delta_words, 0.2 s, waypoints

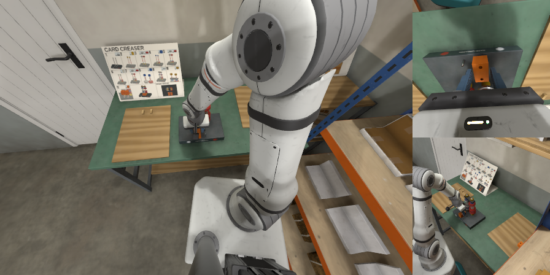R -46 577 401, -2 98 21, -99 0 -11, 42. Base. Camera 646, 0 85 53, 100 0 0

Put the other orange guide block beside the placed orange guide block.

R up 2 open 5 B500500500
